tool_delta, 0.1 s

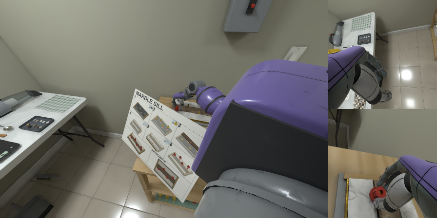R 94 497 587, 0 100 0, -67 0 74, 23, tips 15 28 124, 24 66 125, 6 66 124, -10 41 58. L -563 45 23, 14 91 -40, 30 -42 -85, 30, tips 15 -24 125, 23 -69 125, 6 -69 125, -10 -40 66. Base. Head -49 41. Camera 549, 0 66 75, 100 0 0

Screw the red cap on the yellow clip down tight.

R500500500500500452511t500495500i500505500m500505500r500499505 L500499501500500500499t500500500i500500500m500500501r500500500 B500500500 E501500
